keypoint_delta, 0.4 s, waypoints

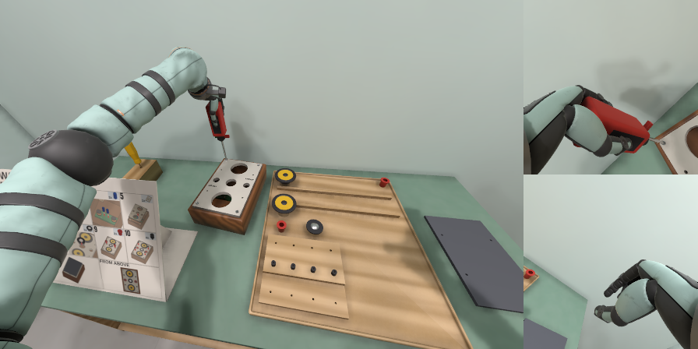R 527 207 239, 11 94 32, 32 -34 88, 9, tips 13 24 104, 13 55 106, 5 37 62. L -156 268 578, -4 100 3, -14 2 -99, 36, tips 14 -14 105, 18 -63 105, 4 -62 105. Base. Head 9 29. Camera 522, -2 67 74, 100 4 0

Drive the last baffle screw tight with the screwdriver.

R500500500498501497501498505t500499500i500500500m500500500 L499504501502500514498501484t501473492i499516496m501511496 B500500500
